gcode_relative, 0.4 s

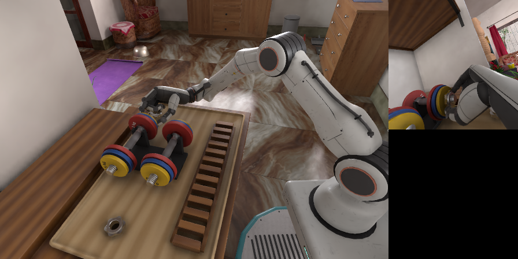R 647 -345 87, 50 79 -35, 82 -31 48, 26, tips 18 32 176, 22 98 177, 9 62 99, -14 58 88, -31 56 80. Base. Camera 463 332 596, 2 -76 -65, -100 1 -4

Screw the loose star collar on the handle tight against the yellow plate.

G91 G1 X0.6 Y0.9 Z0.2 A0.4 B2.2 C0.2 S6.7
M100 (thumb) 1.1 13.9 -3.4
M100 (index) 2.4 -13.1 -3.3
M100 (middle) 0.1 1.1 -5.6
M100 (ring) 0.1 1.4 -4.8
M100 (little) 0.5 1.6 -3.8
